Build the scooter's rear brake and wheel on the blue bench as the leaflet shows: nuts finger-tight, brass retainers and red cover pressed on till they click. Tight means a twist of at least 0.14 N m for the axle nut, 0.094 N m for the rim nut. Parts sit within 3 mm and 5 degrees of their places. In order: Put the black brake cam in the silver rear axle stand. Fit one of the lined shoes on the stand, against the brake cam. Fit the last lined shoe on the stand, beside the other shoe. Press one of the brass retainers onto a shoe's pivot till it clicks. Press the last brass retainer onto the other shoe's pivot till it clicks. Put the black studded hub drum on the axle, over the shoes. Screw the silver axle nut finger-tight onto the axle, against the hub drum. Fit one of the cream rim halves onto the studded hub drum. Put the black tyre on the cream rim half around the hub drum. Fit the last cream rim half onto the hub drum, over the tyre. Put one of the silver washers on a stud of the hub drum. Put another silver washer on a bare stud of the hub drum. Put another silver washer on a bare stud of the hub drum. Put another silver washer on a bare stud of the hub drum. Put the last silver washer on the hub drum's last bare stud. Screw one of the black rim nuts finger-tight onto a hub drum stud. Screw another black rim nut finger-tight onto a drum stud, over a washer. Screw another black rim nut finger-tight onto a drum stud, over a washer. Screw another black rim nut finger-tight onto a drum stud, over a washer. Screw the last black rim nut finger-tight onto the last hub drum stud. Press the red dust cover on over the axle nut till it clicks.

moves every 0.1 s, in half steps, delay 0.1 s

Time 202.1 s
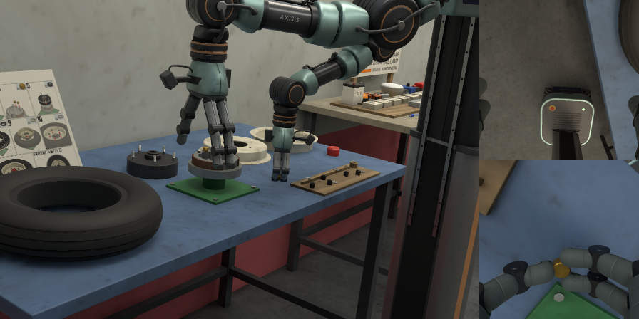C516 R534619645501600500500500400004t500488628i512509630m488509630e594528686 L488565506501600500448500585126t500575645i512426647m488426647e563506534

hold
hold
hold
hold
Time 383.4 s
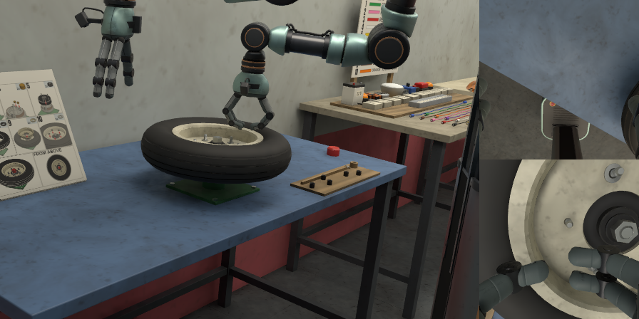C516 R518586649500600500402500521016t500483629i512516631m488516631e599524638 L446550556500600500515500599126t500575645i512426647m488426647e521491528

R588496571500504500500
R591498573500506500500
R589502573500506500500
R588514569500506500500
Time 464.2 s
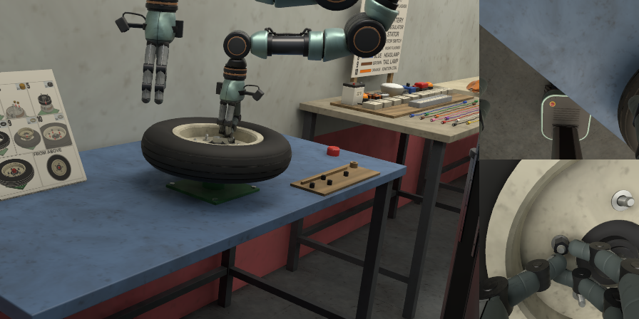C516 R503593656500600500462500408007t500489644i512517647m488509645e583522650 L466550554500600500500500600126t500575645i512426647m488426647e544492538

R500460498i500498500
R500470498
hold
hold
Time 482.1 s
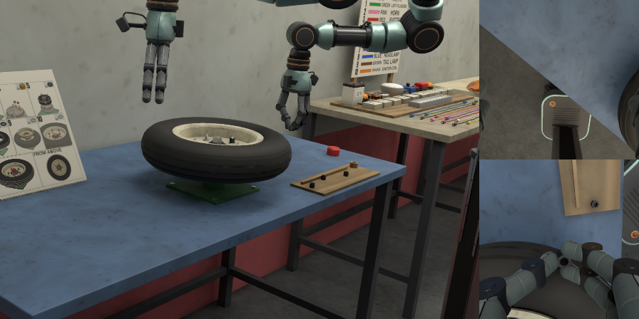C516 R539582664500600500575500434001t500491644i512510646m488508646e615519669 L466550554500600500500500600126t500575645i512426647m488426647e544491537

R389496481500480500500
R387498481502480500500
R387504481502480500500
R391512482502480500500
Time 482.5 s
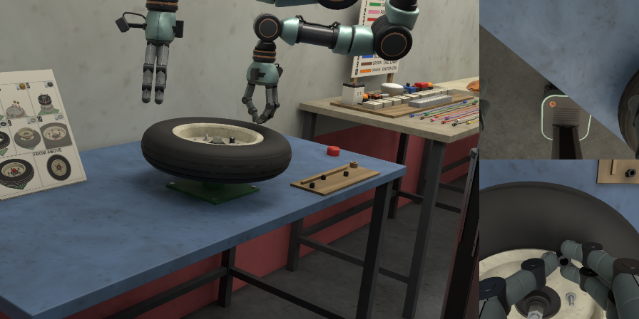C516 R515582661501600500584500445001t500491644i512510646m488508646e592522657 L466550553500600500500500600126t500575645i512426647m488426647e544491537

R393518482500480502500
R397522482500480502500
R417520486500484502500
R445516491502490502500
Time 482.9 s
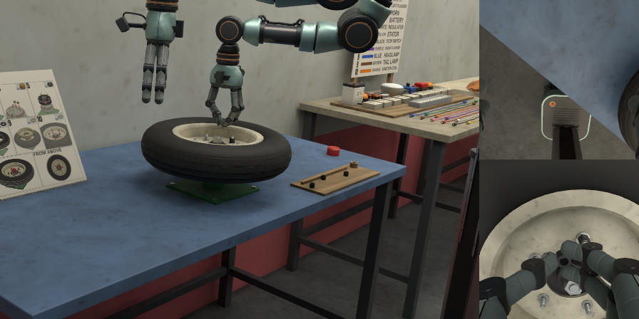C516 R493586657501600500591499458001t500491644i512510646m488508646e570516650 L466550553500600500500500600126t500575645i512426647m488426647e544492537

R474508496502494502500
R494500497
hold
Rt500507497i500492497
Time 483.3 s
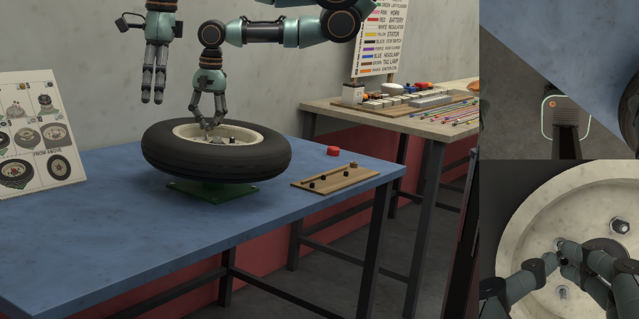C516 R488588657500600500592500461001t500491644i512510646m488508646e566514648 L466550553500600500500500600126t500575645i512426647m488426647e544492538

hold
hold
R500500500498500498500
R500502500496500496500
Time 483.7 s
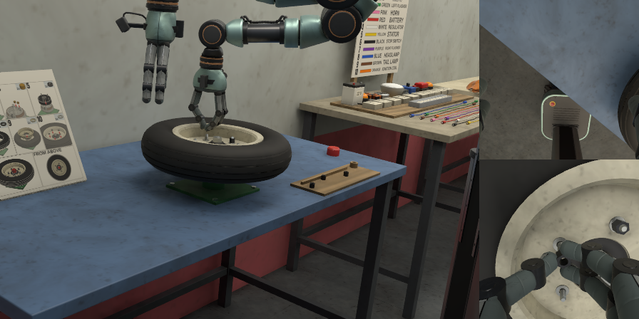C516 R488588657500600500592500461001t500491644i512509646m488508646e565514648 L466550553500600500500500600126t500575645i512426647m488426647e544492537

R500504502497500492500
R500506502495500491500
R500506502497500494500
R502506500498500496500
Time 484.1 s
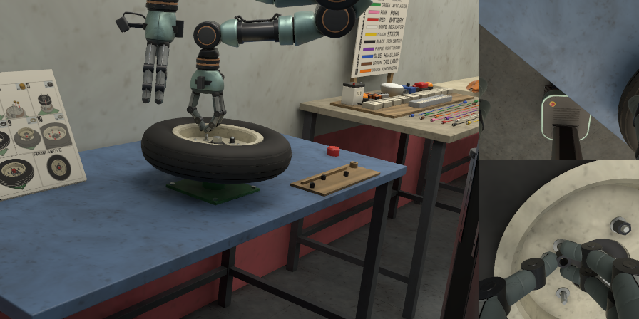C516 R487590657506600497592494461001t500491644i512509646m488508646e560510649 L466550553500600500500500600126t500575645i512426647m488426647e544492537

R504506498
R502504498
R504506498
R502506498
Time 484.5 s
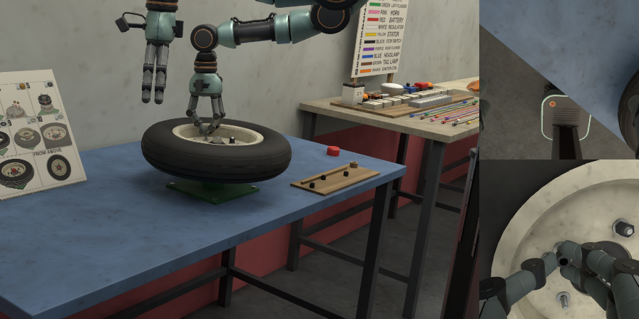C516 R487592657507600497592492461001t500491644i512509646m488508646e559509649 L466550553500600500500500600126t500575645i512426647m488426647e544492537

R502508498
R502508498
hold
hold
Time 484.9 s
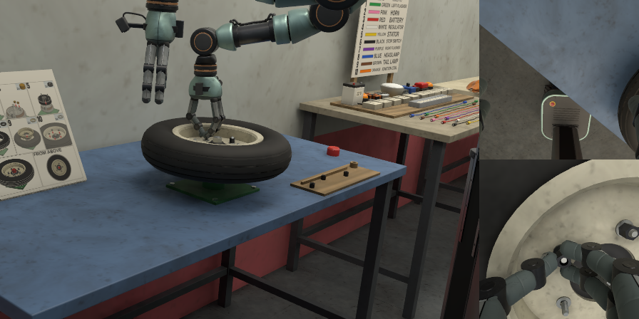C516 R487594657507600497592492461000t500491644i512509646m488508646e558508648 L466550553500600500500500600126t500575645i512426647m488426647e544492537

R504498500504526504500
R504498500505550509500
R506498501505560509500
R506498499505566509500
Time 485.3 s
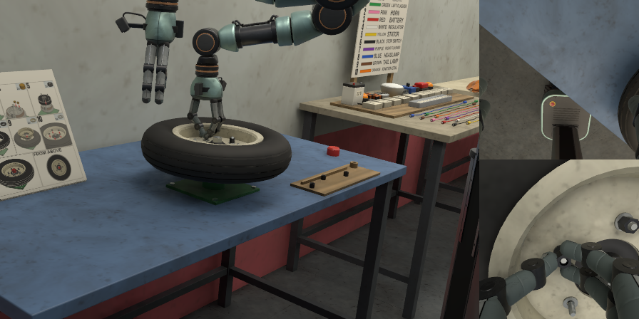C516 R487594657503600498581496442000t500491644i512509646m488508646e562512649 L466550553500600500500500600126t500575645i512426647m488426647e544492537

R506498499506586505500
R506498499502606502500
R506498499500614500500
R506498499500616500500
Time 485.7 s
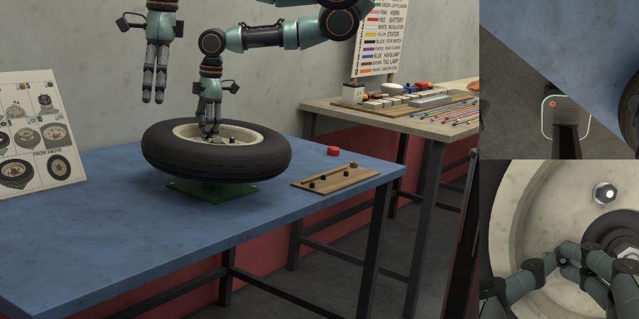C516 R488594657500600500529500404001t500490645i512509646m488508646e565513648 L466550553500600500500500600126t500575645i512426647m488426647e544491537

R506498499500618500500
R506498499500620500500
R504498496500620500500
R504498496500622500500
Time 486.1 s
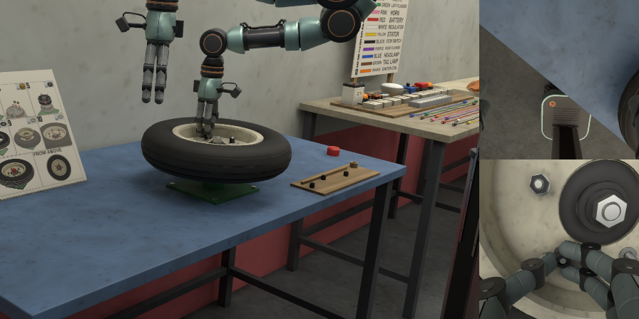C516 R489594657500600500448500414001t500490645i512509646m488508646e566514648 L466550553500600500500500600126t500575645i512426647m488426647e544492537

R504498496500618500500
R502498496500618500500
R503498494500618500500
R503498494500620502500
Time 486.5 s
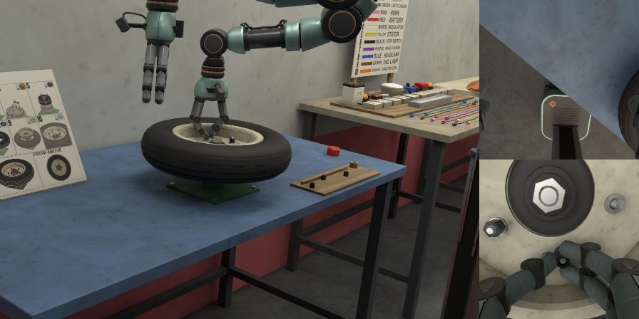C516 R489594657500600500402500482001t500490645i512508646m488508646e566514648 L466550553500600500500500600126t500575645i512426647m488426647e544491537

R500498496500618502500
R500498496500618500500
R498498496500620500500i500495498
R498498496500620500500
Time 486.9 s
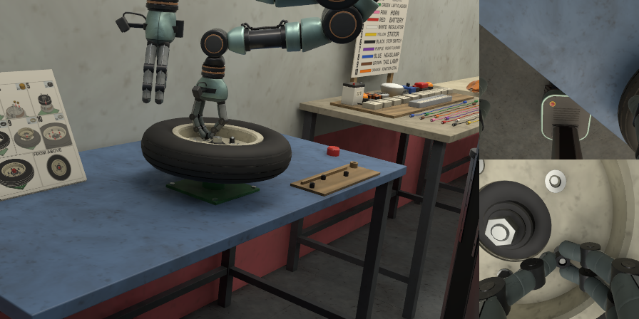C516 R489594656500600500421500562001t500490645i512508645m488508646e566514648 L466550553500600500500500600126t500575645i512426647m488426647e544491537

R498498498500620500500
R498498498500618502500
R498498500500618502500
R498498500500618500500
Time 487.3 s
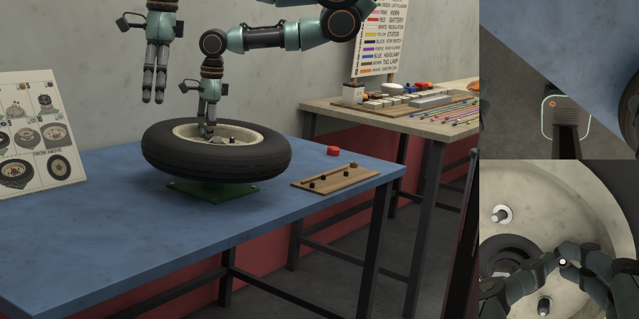C516 R488594656500600500494500600001t500490645i512508646m488508646e565514647 L466550553500600500500500600126t500575645i512426647m488426647e544491537

R498498500498618500500
R498498502500620500500
R500498502500618500500
R500498502500622500500
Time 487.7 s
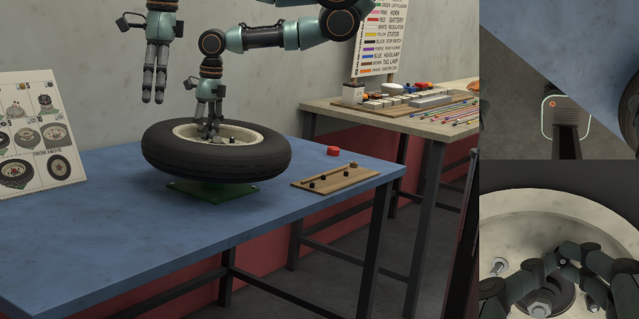C516 R488594656500600500571500571001t500490645i512508646m488508646e564513648 L466550553500600500500500600126t500575645i512426647m488426647e544491537

R500498502500618500500t500507497i500495498m500495498
R502498502500584500500t500503499i500498499m500498499
R502498500500538500500t500499500i500501500m500501500
Rt500498500i500502500m500502500
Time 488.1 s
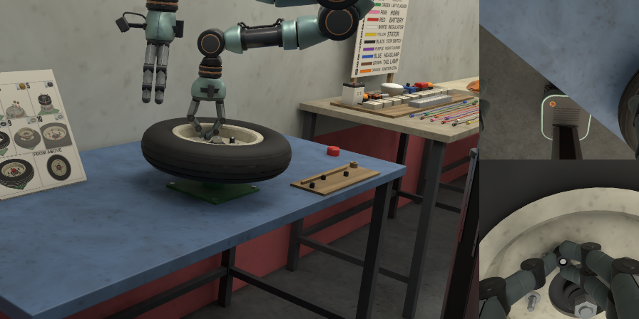C516 R487594656500600500599500510001t500490645i512509646m488508646e564513648 L466550553500600500500500600126t500575645i512426647m488426647e544491537

Rt500497500i500502500m500502500
hold
Rt500499500i500501500
Ri500501500
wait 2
R504496498
hold
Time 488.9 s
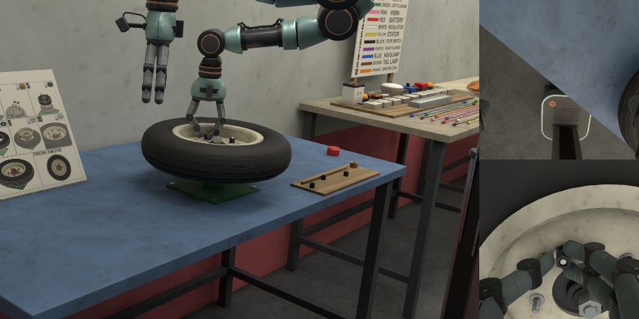C516 R487594656500600500600500509007t500487645i512512646m488511646e564513648 L466550553500600500500500600126t500575645i512426647m488426647e544492537

hold
R504490498502454502500
R504484496502408502500
R504484496500384500500i500499500
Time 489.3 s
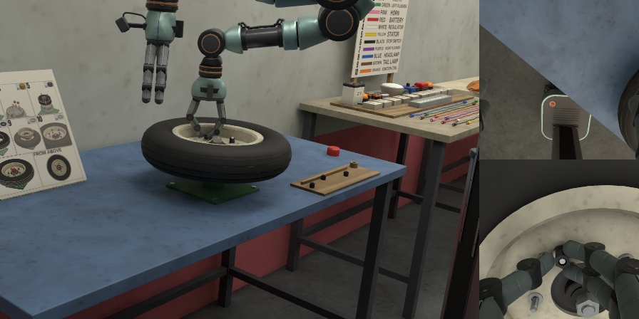C516 R488593656499600500595501530007t500487645i512512646m488511646e565514648 L466550553500600500500500600126t500575645i512426647m488426647e544492537

R504486496500382498500
R504490498500382500500m500501500
R504496496500382500500t500499500i500501500m500502500
R506498499500382500500
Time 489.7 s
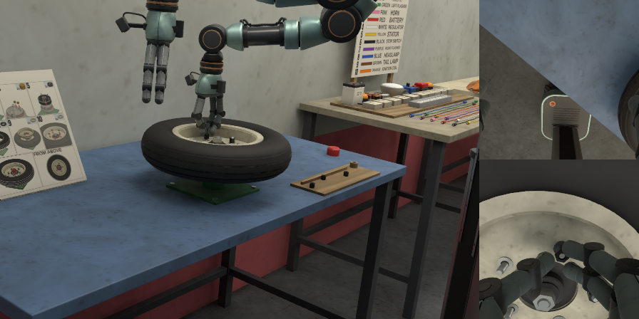C516 R488591656500600500542500591007t500487645i512511646m488511646e566514648 L466550553500600500500500600126t500575645i512426647m488426647e544492537

R506498499500382500500
R506498499500382500500
R506496499500384500500i500501501
R506496501500382500500
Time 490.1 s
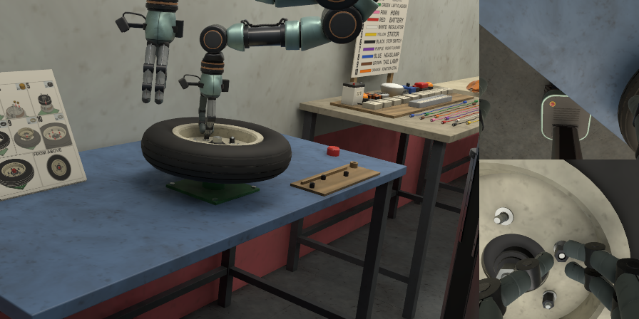C516 R489591656500600500460500592009t500486645i512512646m488513646e567515648 L466550553500600500500500600126t500575645i512426647m488426647e544492537

R506498503500384502500
R504498502500382502500
R504498502500382500500
R502496502502382500500
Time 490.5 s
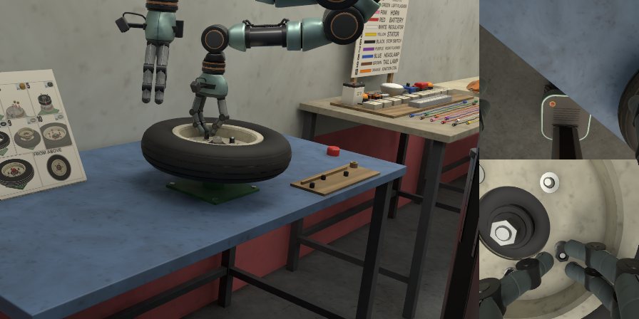C516 R489591656499600500406500533010t500486645i512513647m488513646e567515648 L466550553500600500500500600126t500575645i512426647m488426647e544492537

R502498502502380500500
R502498500500382500500
R502498500500382500500
R502496502500384500500
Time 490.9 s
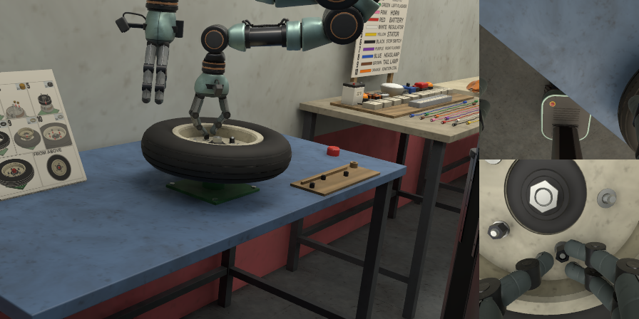C516 R489591657500600500413500451010t500486645i512513647m488513646e567515649 L466550553500600500500500600126t500575645i512426647m488426647e544492537

R502498502502382500500
R500496500502380500500
R498498498500382500500
R498496498500384500500
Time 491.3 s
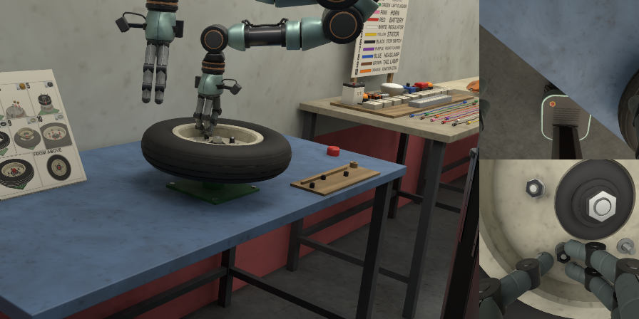C516 R489591657500600500478500402010t500486645i512513647m488513646e566514649 L466550553500600500500500600126t500575645i512426647m488426647e544492537

R498496500500382500500
R500496498500382500500
R500498498500382500500
R500502496502384500500
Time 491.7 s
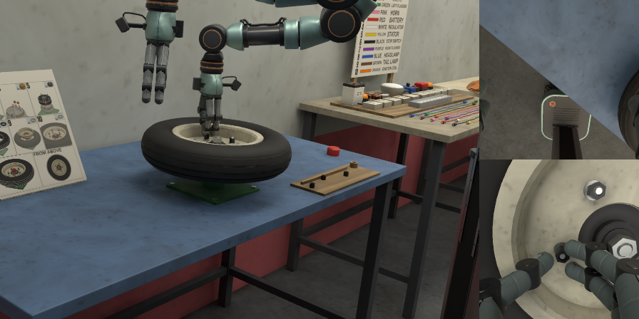C516 R488591657500600500558500418010t500486645i512513647m488513646e565514649 L466550553500600500500500600126t500575645i512426647m488426647e544492537

R500506496502390502500
R500510496500428502500
R502512498500472500500t500503501i500497500m500497501
R502506498500494500500t500502499i500497499m500498499
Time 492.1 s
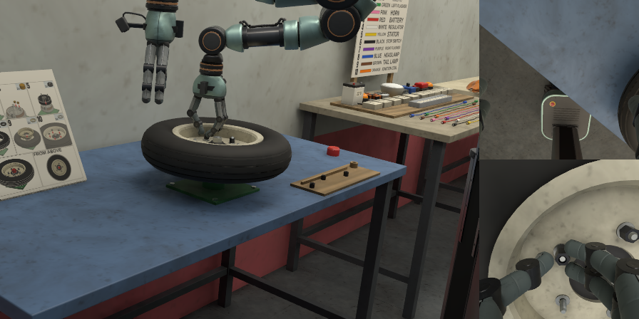C516 R488593657500600500595500468010t500486645i512513647m488513646e564513648 L466550553500600500500500600126t500575645i512426647m488426647e544492537

Rt500507498i500494498m500494498
Rt500507496i500493497m500494497
Rt500507497
Rt500508497i500494498m500493498
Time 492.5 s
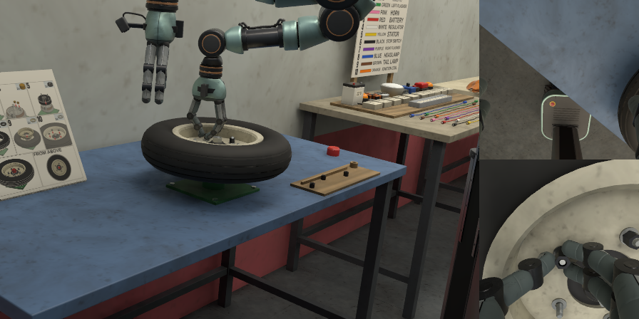C516 R488594657500600500595500469005t500489645i512510646m488511646e565513648 L466550553500600500500500600126t500575645i512426647m488426647e544492537

hold
Ri500497499
Rt500508496i500497499m500492497
R504496498500508500500t500508497
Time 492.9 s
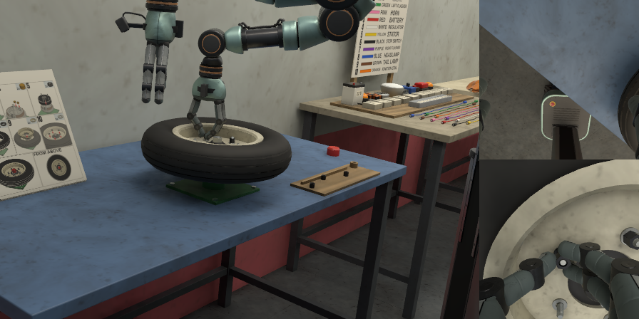C516 R487594657499600500595500468002t500490645i512508645m488510646e564513648 L466550553500600500500500600126t500575645i512426647m488426647e544492537

R504498498500546500500t500507497m500493497
R504498500500590500500t500506498i500499500m500495498
R506496501500614500500t500505498
R506496501500616500500
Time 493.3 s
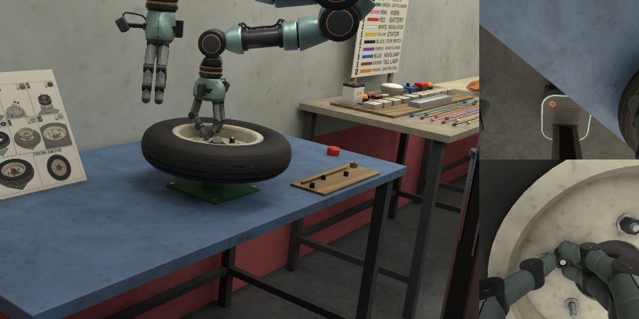C516 R488594657500600500574500433002t500490645i512508646m488510646e565513648 L466550553500600500500500600126t500575645i512426647m488426647e544492537

R506498501500618500500t500506497i500498499
R506498499500618500500
R506496499500616500500t500507497i500497499m500494498
R506496499500616500500
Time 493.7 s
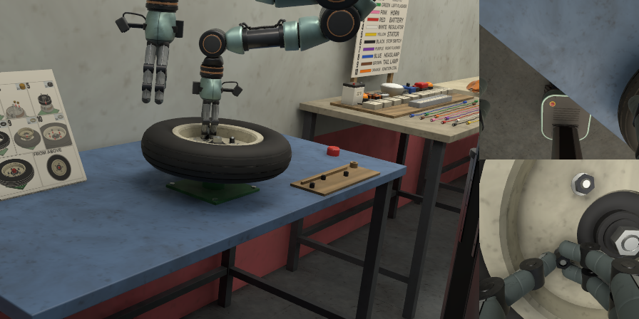C516 R488594657500600500500500400002t500490644i512508645m488510646e565514648 L466550553500600500500500600126t500575645i512426647m488426647e544492537

R506496497500620500500
R504496496500620500500m500493497
R504498496500618502500
R504496496500618502500
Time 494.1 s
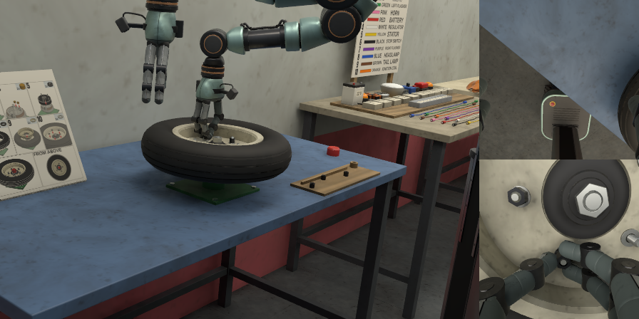C516 R489594657500600500425500433002t500490644i512508646m488510646e566514648 L466550553500600500500500600126t500575645i512426647m488426647e544492537

R502496496500618500500
R502498496500616500500
R502496496500618500500
R502496496500616500500t500506498m500494498
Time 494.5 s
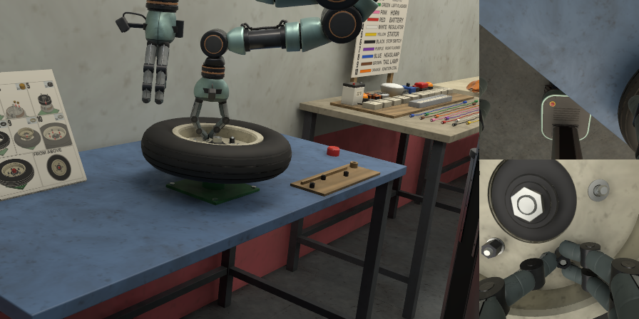C516 R489594656500600500401500511002t500490644i512508646m488510646e566514648 L466550553500600500500500600126t500575645i512426647m488426647e544492537

R500498496500618500500
R500498498500620500500t500505498
R500496498500618502500i500498499m500495498
R500498498500616502500t500504498m500496498
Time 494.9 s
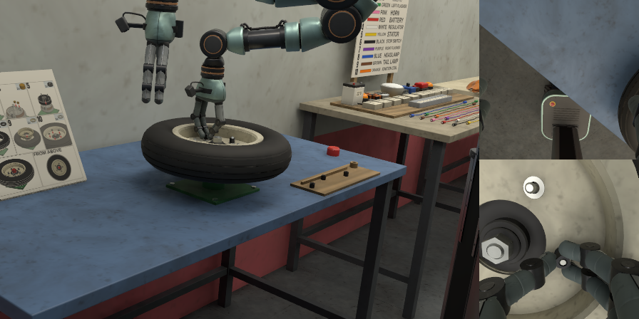C516 R489594656500600500442500581002t500490645i512508646m488510646e566514648 L466550553500600500500500600126t500575645i512426647m488426647e544492537

R500498500500618500500i500499500
R500496500500616500500t500503499
R500496500500618500500t500505498
R500498500500618500500t500506498
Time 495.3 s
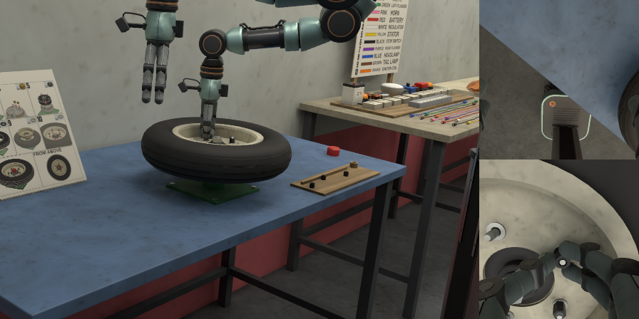C516 R488594656500600500521500598003t500489645i512508646m488510646e565514647 L466550553500600500500500600126t500575645i512426647m488426647e544492537

R502498500500618500500
R502498502500620500500
R502498502500620500500t500504498
R504496502500610500500t500503499m500497499
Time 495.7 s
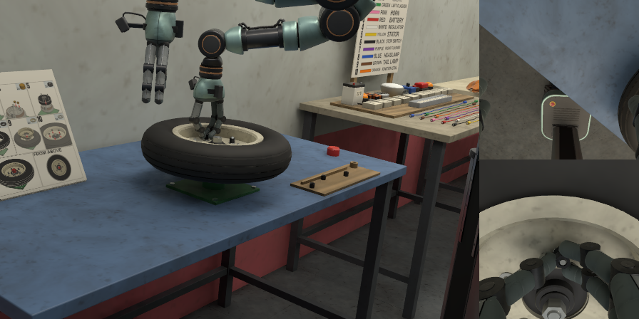C516 R487594656500600500587500550002t500490645i512508646m488510646e564513648 L466550553500600500500500600126t500575645i512426647m488426647e544492537

R504496500500574500500t500501500i500499500m500499500
Rt500499500i500501500m500501500
Rt500498500i500503500m500502500
R504498498500500500500m500502500
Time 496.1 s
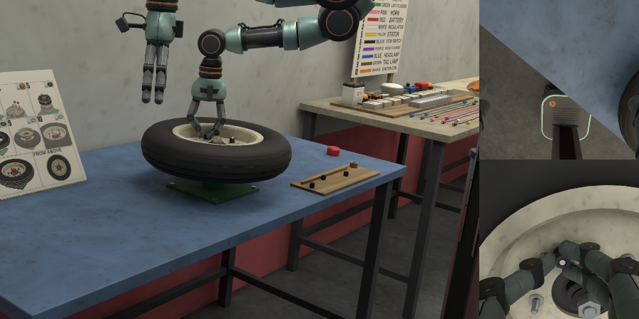C516 R488594657500600500600500509004t500488645i512508646m488511646e564513648 L466550553500600500500500600126t500575645i512426647m488426647e544492538

R502498498
hold
hold
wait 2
R502490496500454502500
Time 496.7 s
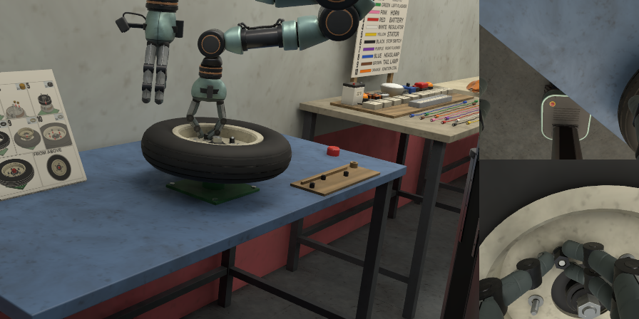C516 R488594657500600500600500509008t500487645i512511646m488512646e564513648 L466550553500600500500500600126t500575645i512426647m488426647e544492537

R504484496500408502500
R504484496500386500500
R504486496502382500500
R504490496502384500500i500501500
